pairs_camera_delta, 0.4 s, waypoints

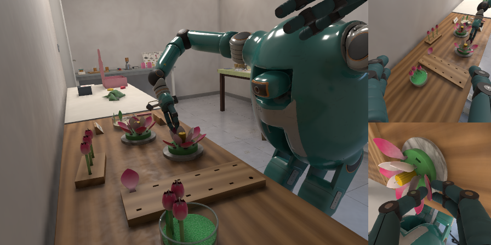R -28 21 947, 37 88 -29, -17 37 91, 5, tips 0 -11 146, 12 10 147, -12 10 147. L 175 -145 365, -73 39 57, 55 -16 82, 126, tips 0 75 145, 12 -74 147, -12 -74 147. Base. Camera 1159, -6 -95 -31

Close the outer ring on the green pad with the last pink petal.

R: position x=-12 y=-28 z=+1 rotation rx=-0.6 ry=+0.1 rz=-0.1 grip=+10 thumb thumb_x=+0 thumb_y=-5 thumb_z=+0 index index_x=+0 index_y=+5 index_z=+0 middle middle_x=+0 middle_y=+5 middle_z=+0 | base forward=+0 left=+0 turn_left=+0.0
